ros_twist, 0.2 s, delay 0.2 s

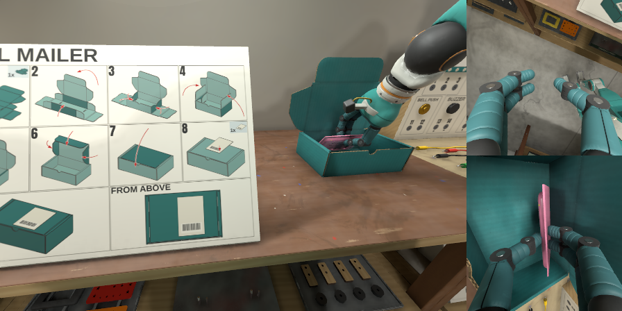R 255 -604 901, 40 -33 -86, 67 -53 51, 4, tips 0 -10 145, 12 11 146, -12 11 145. L 372 250 1061, 22 0 -98, -33 -94 -8, 28, tips 0 23 145, 12 -22 147, -12 -22 147. Base. Head -46 27. Camera 172 -65 1075, 62 -64 -45, -72 -70 0

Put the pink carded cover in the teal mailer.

right_twist: {linear: {x: -0.018, y: 0.012, z: -0.038}, angular: {x: 0.42, y: 0.48, z: 0.00}}
right_gripper: {position: 0.004}
right_thumb: {thumb_x: 0.000, thumb_y: -0.080, thumb_z: 0.033}
right_index: {index_x: 0.000, index_y: 0.067, index_z: 0.028}
right_middle: {middle_x: 0.000, middle_y: 0.063, middle_z: 0.024}
left_twist: {linear: {x: 0.000, y: 0.000, z: 0.000}, angular: {x: 0.00, y: 0.00, z: 0.00}}
left_gripper: {position: 0.028}
left_thumb: {thumb_x: 0.000, thumb_y: 0.000, thumb_z: 0.000}
left_index: {index_x: 0.000, index_y: 0.000, index_z: 0.000}
left_middle: {middle_x: 0.000, middle_y: 0.000, middle_z: 0.000}
cmd_vel: {linear: {x: 0.000, y: 0.000}, angular: {z: 0.00}}
head: {pan: 0.00, tilt: 0.00}
